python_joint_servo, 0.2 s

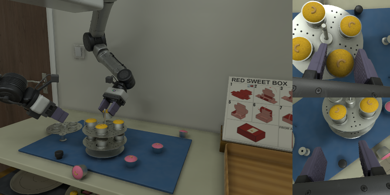R joints -38 30 -49 114 24 -23 134, 23 -15 191, 18 76 -63, 97 -23 0, 58. L joints -49 18 -3 114 61 -64 78, 65 179 171, 0 -71 -71, -100 0 0, 48. Torso joints 704. Base. Camera 676 -398 426, -56 80 -23, 81 58 4
right.servo_j([-0.672, 0.520, -0.849, 1.994, 0.418, -0.404, 2.334])
right.gripper.move(0.058)
left.servo_j([-0.859, 0.320, -0.056, 1.997, 1.062, -1.118, 1.358])
left.gripper.move(0.048)
torso.move(0.704)
base.move(0.000, 0.000, 0.000)

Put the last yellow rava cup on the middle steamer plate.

left.servo_j([-0.858, 0.321, -0.056, 1.997, 1.062, -1.119, 1.358])
left.gripper.move(0.046)
